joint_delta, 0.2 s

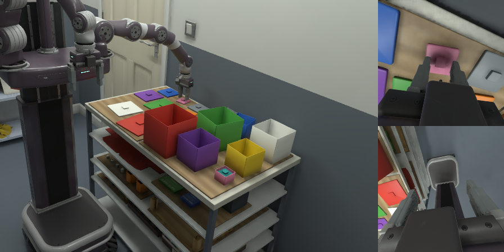R joints -30 12 10 115 0 42 30, 349 -19 1139, 0 0 -100, 0 -100 0, 94. L joints 90 93 -4 48 -1 41 12, 61 735 822, -1 5 -100, 98 19 0, 40. Torso joints 829. Base. Camera 1459 -557 1619, -64 62 -46, 66 75 9

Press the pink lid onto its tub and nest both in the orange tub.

L500525496474500503500500 B500500500
